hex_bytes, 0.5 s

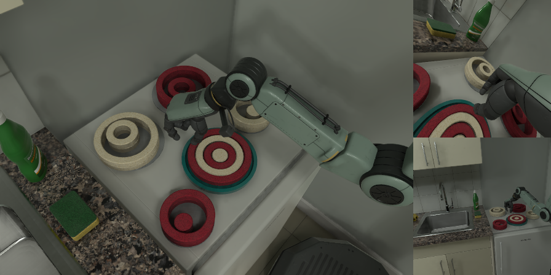R -34 677 483, -2 100 1, -96 -2 27, 14, tips 20 32 149, 21 79 150, 8 52 89, -14 49 79. Base. Camera 1614, 3 81 58, 100 -3 0

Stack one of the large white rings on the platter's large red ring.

84CBD88907BC8026F6EA98038057FF8038078057FB7FD7EE8058007F8800800800
